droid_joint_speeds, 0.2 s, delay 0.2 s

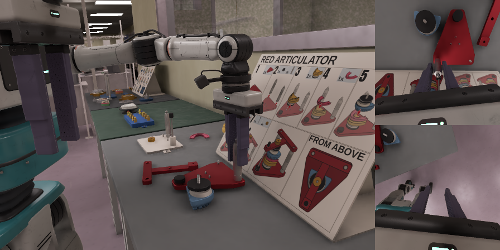R joints -27 122 50 120 124 -91 52, 345 -275 1139, 0 0 -100, -3 -100 0, 43. L joints 94 1 -99 43 99 -87 -105, 596 42 978, 0 0 -100, -55 84 0, 28. Torso joints 405. Base. Camera 557 -610 1238, -11 96 -25, 99 10 -7

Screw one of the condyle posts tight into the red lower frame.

[0.00, -0.01, 0.00, 0.01, -0.01, 0.00, 0.01, 0.67, 0.07, 0.01, -0.18, 0.04, 0.17, 0.08, 2.25, 0.78, 0.003, 0.000, 0.000, 0.00]
